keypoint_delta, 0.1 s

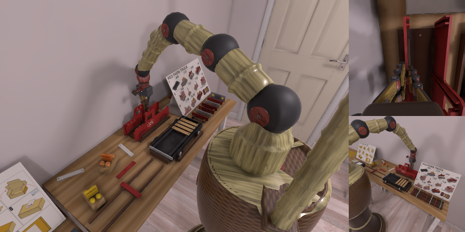R -171 723 1015, 1 100 -1, 83 -1 -56, 5. Base. Camera 799, 1 60 80, 100 -1 0

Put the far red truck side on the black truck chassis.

R501472499501500499493500505 B500500500
